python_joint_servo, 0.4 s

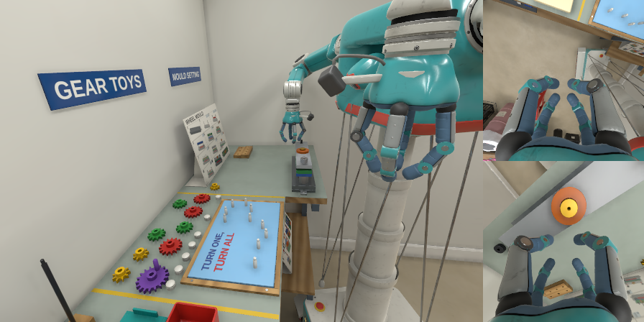R joints 24 79 -57 140 57 -76 72, 238 -330 160, 0 0 -100, 100 -6 0, 45, tips 0 -29 123, 29 0 123, 0 30 124, -29 0 123. L joints 24 96 -19 128 -82 89 -1, 313 413 349, 0 0 -100, 72 -70 0, 21, tips 0 18 123, 18 0 123, 0 -17 123, -17 0 123. Torso joints 603. Base. Camera 510 667 477, -3 -93 -37, -100 6 -7
right.servo_j([0.420, 1.371, -1.000, 2.442, 1.003, -1.334, 1.248])
right.gripper.move(0.045)
right.move_thumb(0.000, -0.029, 0.123)
right.move_index(0.029, 0.000, 0.123)
right.move_middle(0.000, 0.030, 0.124)
right.move_ring(-0.029, 0.000, 0.123)
left.servo_j([0.418, 1.684, -0.323, 2.239, -1.426, 1.548, -0.024])
left.gripper.move(0.021)
left.move_thumb(0.000, 0.018, 0.123)
left.move_index(0.018, 0.000, 0.123)
left.move_middle(0.000, -0.017, 0.123)
left.move_ring(-0.017, 0.000, 0.123)
torso.move(0.603)
base.move(0.000, 0.000, 0.000)

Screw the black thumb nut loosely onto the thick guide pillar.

right.servo_j([0.257, 1.761, -1.055, 2.435, 1.029, -0.922, 0.571])
left.gripper.move(0.022)
left.move_thumb(0.000, 0.018, 0.122)
left.move_middle(0.000, -0.017, 0.122)
left.move_ring(-0.018, 0.000, 0.123)
base.move(0.000, 0.000, 0.001)
